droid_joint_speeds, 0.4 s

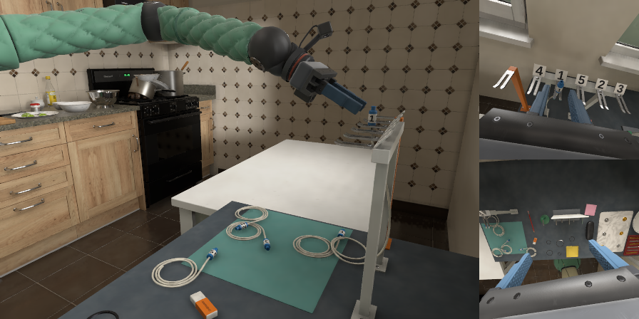R joints 115 22 -98 74 -68 97 -128, 886 -43 525, 0 0 -100, 0 -100 0, 110. L joints 113 60 -121 97 53 -27 55, 975 426 335, 85 -16 -50, -18 -98 0, 37. Torso joints 696. Camera 975 -212 407, -33 90 -28, 94 34 -1

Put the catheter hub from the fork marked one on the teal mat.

[0.00, 0.01, 0.00, 0.01, 0.00, 0.00, 0.01, 0.00, -0.11, -0.10, 0.04, -0.13, -0.11, 0.06, 0.11, 0.67, 0.001]
